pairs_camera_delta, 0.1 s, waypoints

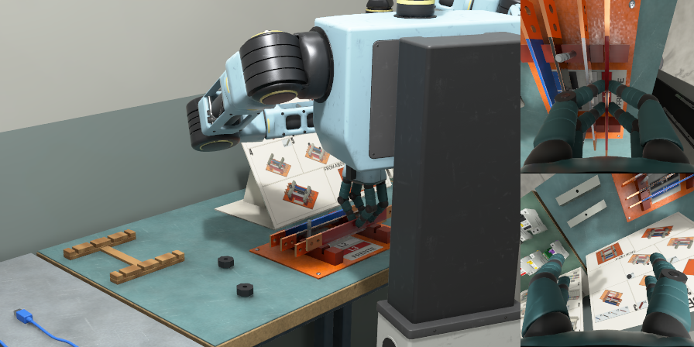R 260 -205 1908, 0 96 30, -94 10 -32, 112, tips 19 -66 131, 19 66 131, -19 66 131, -19 -66 131. L 206 89 1718, 0 96 29, 69 21 -69, 0, tips 19 6 129, 19 -7 131, -19 -7 131, -19 7 131. Base. Camera 1511, 0 -95 -30

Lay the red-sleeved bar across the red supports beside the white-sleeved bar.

R: position x=+0 y=+0 z=+0 rotation rx=+0.1 ry=+0.0 rz=+0.0 | L: position x=+0 y=+3 z=+1 rotation rx=+1.9 ry=+0.6 rz=-1.9 grip=+1 thumb thumb_x=+0 thumb_y=-27 thumb_z=-18 index index_x=+0 index_y=+43 index_z=-39 middle middle_x=+0 middle_y=+43 middle_z=-41 ring ring_x=+0 ring_y=-42 ring_z=-40 | base forward=+0 left=+1 turn_left=+0.0
